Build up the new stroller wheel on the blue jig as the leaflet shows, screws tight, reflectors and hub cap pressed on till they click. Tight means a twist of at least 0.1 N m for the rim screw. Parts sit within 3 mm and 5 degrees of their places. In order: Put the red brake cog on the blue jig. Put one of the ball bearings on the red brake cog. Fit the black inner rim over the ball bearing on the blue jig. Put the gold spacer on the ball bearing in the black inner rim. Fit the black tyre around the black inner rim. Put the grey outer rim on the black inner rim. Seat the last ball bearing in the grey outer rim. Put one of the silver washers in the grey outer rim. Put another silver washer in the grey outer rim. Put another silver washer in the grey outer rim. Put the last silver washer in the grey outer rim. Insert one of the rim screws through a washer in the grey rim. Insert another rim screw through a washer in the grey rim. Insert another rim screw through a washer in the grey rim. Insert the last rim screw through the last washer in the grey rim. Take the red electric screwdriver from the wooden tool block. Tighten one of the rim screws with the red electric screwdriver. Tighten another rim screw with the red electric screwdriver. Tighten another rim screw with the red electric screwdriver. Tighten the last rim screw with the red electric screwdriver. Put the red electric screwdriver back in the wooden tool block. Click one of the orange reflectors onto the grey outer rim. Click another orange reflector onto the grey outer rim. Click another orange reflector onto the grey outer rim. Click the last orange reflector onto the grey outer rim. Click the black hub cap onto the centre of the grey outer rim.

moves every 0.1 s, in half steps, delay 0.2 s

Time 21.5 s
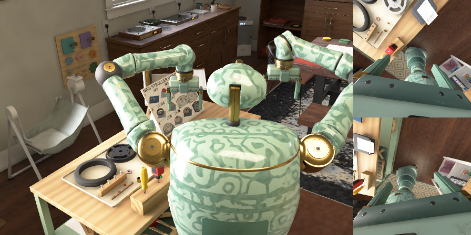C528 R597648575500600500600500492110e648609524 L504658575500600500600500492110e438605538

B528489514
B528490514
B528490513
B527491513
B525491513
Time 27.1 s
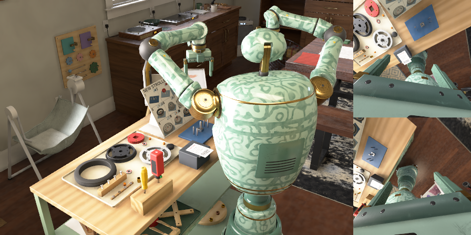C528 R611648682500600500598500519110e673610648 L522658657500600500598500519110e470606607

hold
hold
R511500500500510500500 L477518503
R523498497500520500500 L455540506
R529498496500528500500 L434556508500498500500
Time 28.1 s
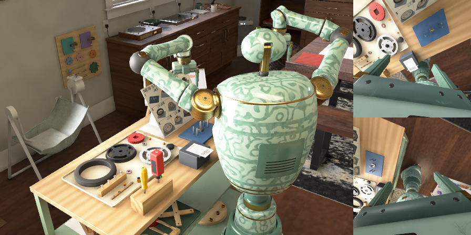C528 R621648682500600500599500485110e681612644 L501676660501600499598499520110e457621602

R538498497499536498500 L420568512500498500500
R538500497500536500500 L420568512500498500500
R538500497500536500500 L423566513501496502500
R538500497500534500500 L420568512
R530498498500528500500 L420568512
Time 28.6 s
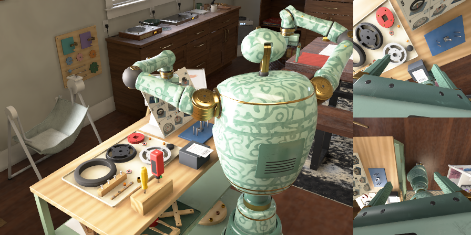C528 R632648681500600500588500453110e687614640 L479695664500600499597500523110e450634598

R522498500500520500500 L420568512501498502497
R511500500499510498500 L421566514
R504500498 L421566514503498501500
R499500498500500500500 L422566516
L424566519502498499500
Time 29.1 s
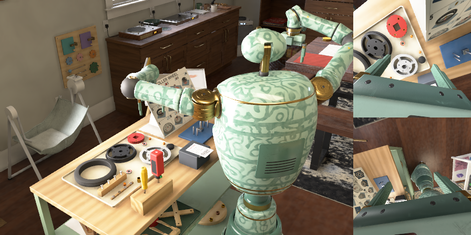C528 R637648681500600500580500440110e690615638 L458713667500600499597500524107e448644596

L426566531
L435566541501498502500
L454574539
L470582532
L487574521
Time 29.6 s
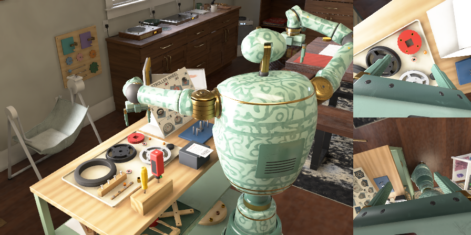C528 R636648681500600500580500440110e690615638 L439735675501600499597500525107e453655607

L498558510e521528524
L502532506
L502508504503498501500
hold
L500498500
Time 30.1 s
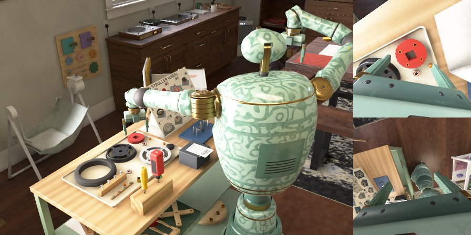C528 R636648681500600500580500440110e690615638 L438745677500600500597500526107e458662613

hold
hold
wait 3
L495520504500498500500
L489542509500496500500
L492550506500496500500
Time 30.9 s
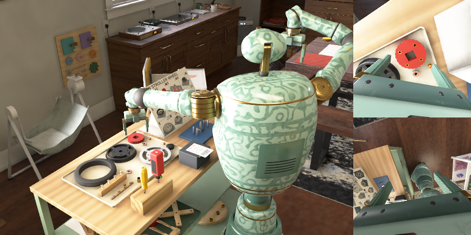C528 R636648681500600500580500440110e690615638 L437748677500600500596500527107e459663614

L498540501
L499522498
L499508498
hold
L500500500
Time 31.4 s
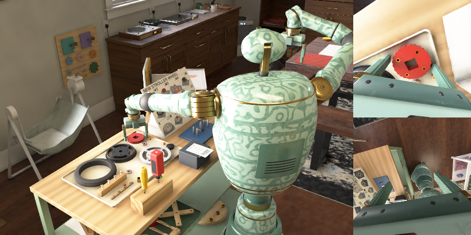C528 R636648681500600500580500440110e690615638 L437755678500600500596500529107e464671618

L500500500500500500460
L500498500500500500460
L500498500500500500460
L502498499500500500490
L502498499500500500490
L499498498500500500490
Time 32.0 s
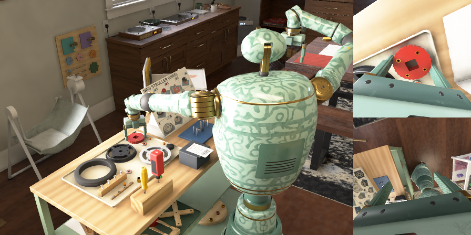C528 R636648681500600500580500440110e690615638 L437756678500600500596500529093e465671618

hold
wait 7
L500496500
hold
hold
hold
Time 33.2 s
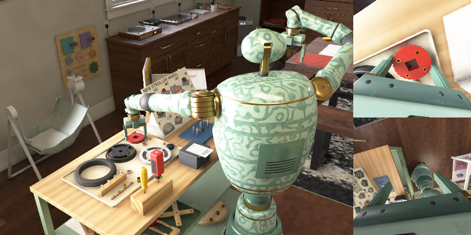C528 R636648681500600500580500440110e690615638 L436755678500600500596500529093e465671618

L502468499
L502434499
L501408497
R501498497 L506398493e465434469
L526402478e458432453
L547424458e456444436
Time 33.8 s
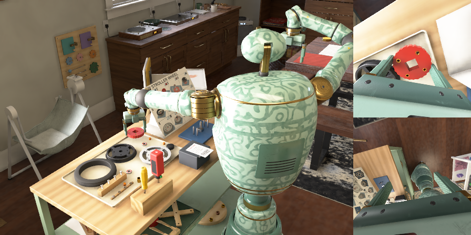C528 R636648681500600500580500440110e690615638 L437741678500600500596500528093e457659612

L566456441e459460428
L578486432499500498500e467478432
L585502429e474486439
L587506435
L597508452499500498500
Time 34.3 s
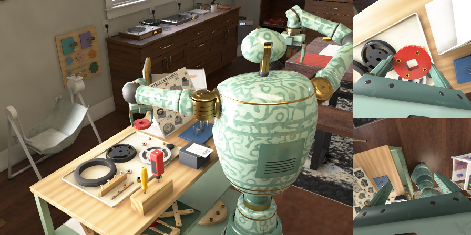C528 R636648681500600500580500440110e690615638 L452728665499600501596501528093e447649595

L605510475
L603510506
L603510532
L599508549
L594506553e549498584
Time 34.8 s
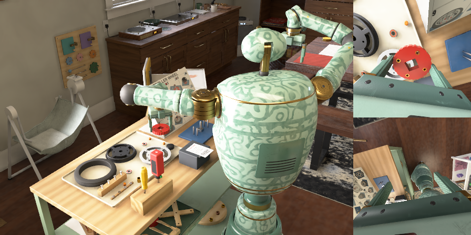C528 R636648681500600500580500440110e690615638 L481731661499600500596500529093e450649600

L594506558e557498584
L591506557e561502576
L594508558502502499500e569506575
L594508558
L591506557
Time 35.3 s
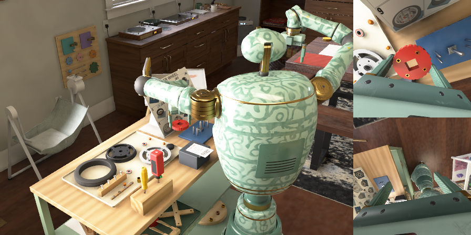C528 R636648681500600500580500440110e690615638 L506733676500600500596500528093e465650623

L588506554
L576506546
L556504535
L529502518
L509500505
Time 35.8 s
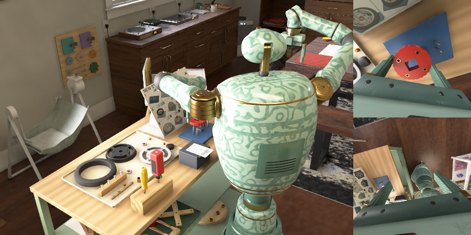C528 R637648681500600500580500440110e690615638 L525735688500600499596500528093e484654636

hold
hold
hold
hold
hold
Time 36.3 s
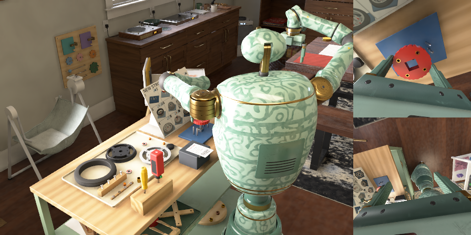C528 R636648681500600500580500440110e690615638 L528736690500600500596500528093e485654637

hold
hold
L499512507
L499526513
L499536509
L499538503
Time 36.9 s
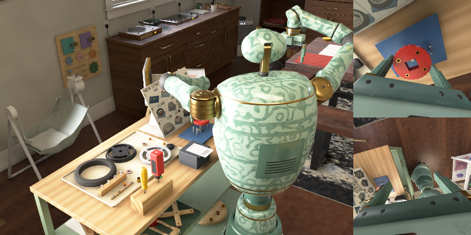C528 R636648681500600500580500440110e690615638 L527739691500600500596500528093e487656638

L500538500
L502534499
L500520500
L499506498
hold
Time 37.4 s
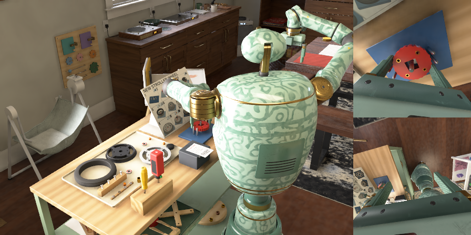C528 R636648681500600500580500440110e690615638 L528748692500600500596500528093e489663638

hold
hold
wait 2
L500500500
L499504498
L499508498
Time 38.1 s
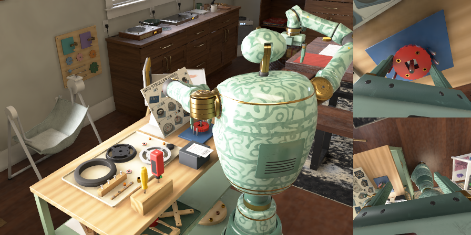C528 R636648681500600500580500440110e690615638 L527748692500600500596500528093e489663638

L499510498
L500510500
L500510500501498502500
L499508498
L499508498500500500500
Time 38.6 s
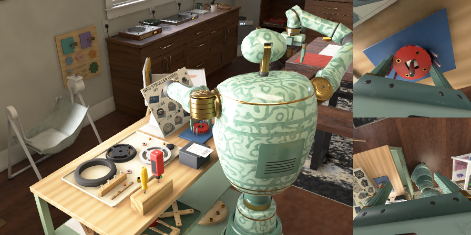C528 R636648681500600500580500440110e690615638 L527751692500600500596500528093e490664638

L500508500
L500508500
L500506500
hold
hold
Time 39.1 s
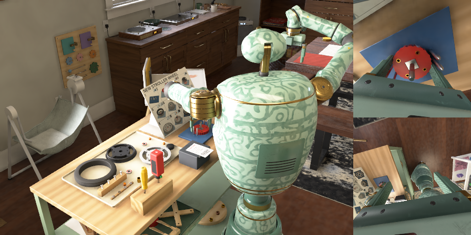C528 R637648681500600500580500440110e690615638 L527753692500600500596500528093e491666638

L500498500500500500500
hold
hold
hold
L499500498500500500510
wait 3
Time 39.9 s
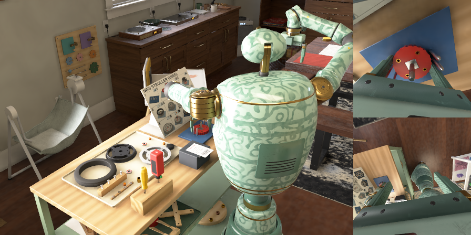C528 R636648681500600500580500440110e690615638 L527753692500600499596500529103e491666638

L500488500
L500462500501500502500
L500432500
L501408497
L491402493499500498488
L464414481
